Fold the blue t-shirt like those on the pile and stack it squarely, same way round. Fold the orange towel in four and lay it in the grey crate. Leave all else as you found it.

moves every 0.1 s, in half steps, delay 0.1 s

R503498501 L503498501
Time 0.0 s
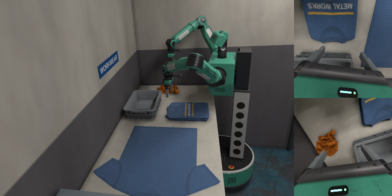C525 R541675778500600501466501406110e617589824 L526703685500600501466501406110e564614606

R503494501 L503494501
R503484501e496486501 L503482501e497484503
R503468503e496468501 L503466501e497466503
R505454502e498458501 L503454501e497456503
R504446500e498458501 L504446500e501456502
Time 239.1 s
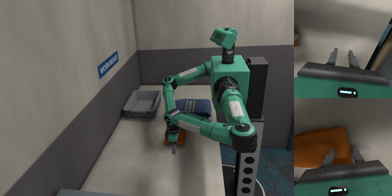C525 R524753588504598519481519404048e527672668 L518711515500600500480500402034e584647450

R502502506
R502504506498500501492
R503504507
R503502507498500501496
R504502509
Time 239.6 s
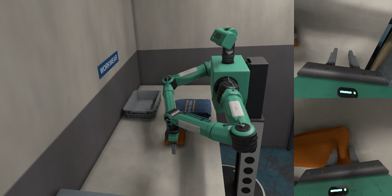C525 R524753590504598519481520404031e527672669 L518711515500600500480500402034e584647450

R503504507498500501493
R503504507
R505504507500500500493
R504504509
R504504509500500500493
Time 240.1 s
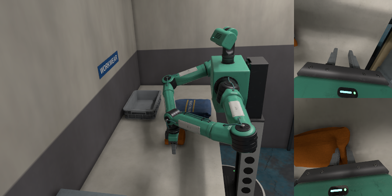C525 R525753591503598519481519404020e527671670 L518711515500600500480500402034e584647450

R503502507
R502502506500500500494
R504504505
R503504503500502500494
hold
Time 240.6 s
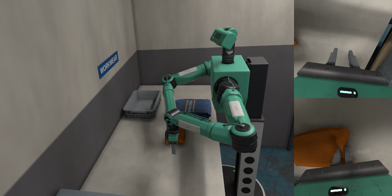C525 R525752592503598519481519404010e527671671 L518711515500600500480500402034e584647450

R503504503500500500495
R503504503500500500495
hold
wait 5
R504482509497500499500
R504466516
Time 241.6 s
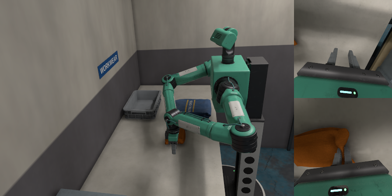C525 R525751592503598518481519404009e526670672 L518711515500600500480500402034e584647450

R505460519498500501500
R507454519498500501500
R505450519498500501500
R505452519498500501500
R504452520498500501500
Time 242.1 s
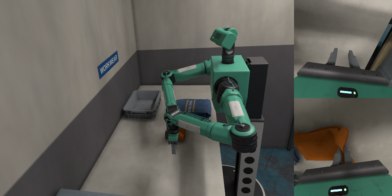C525 R526739597503599516481517403009e525663680 L518711515500600500480500402034e584647450

R506450521496500501500
R507448523
R507448523497500499500
R505448524497500499500
R506446526496500501500
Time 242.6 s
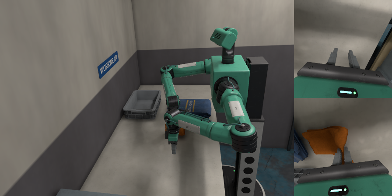C525 R527725603503599514481514403009e525656688 L518711515500600500480500402034e584647450

R505444528496500501500
R506444528
R506444528496500500500
R505444530
R505444530496500501500
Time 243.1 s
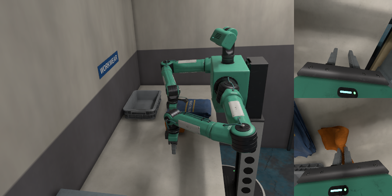C525 R528710611502599511481511402009e527647699 L518711515500600500480500402034e584647450

R506444532496500501500
R504442533496502501500
R504444533496502500500
R504444533496500500500
R503444535496500501500
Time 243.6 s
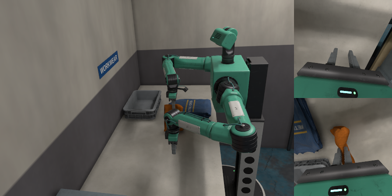C525 R529695619502600507480507402009e531639709 L518711515500600500480500402034e584647450

R497442536496500501500
R492442535
R487440537496500501500
R481440540496500501500
R476440542496500500500
